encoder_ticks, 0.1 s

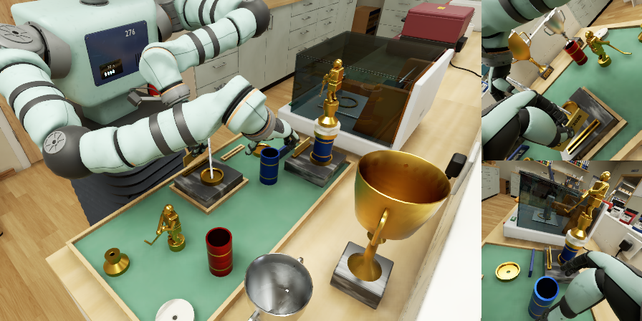R joints 72 30 -37 72 112 -88 25, 567 -10 981, -33 25 -91, 61 79 0, 78, tips 12 -6 105, 18 85 106, 3 84 106. L joints 102 22 -83 110 89 -108 140, 413 -86 955, 0 0 -100, -99 11 0, 0, tips 14 -33 104, 17 -44 105, 3 -43 105. Torso joints 231. Camera 820 -492 1351, -45 66 -60, 83 56 -1
2862,2392,1623,2870,3321,1049,2333,78,12,-6,105,18,85,106,3,84,106,3204,2304,1106,3304,3066,823,3641,0,14,-33,104,17,-44,105,3,-43,105,231

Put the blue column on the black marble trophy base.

2867,2364,1617,2853,3323,1051,2319,78,13,-7,105,18,85,106,4,84,106,3203,2304,1106,3304,3064,824,3641,0,15,-48,98,17,-35,101,4,-37,102,231
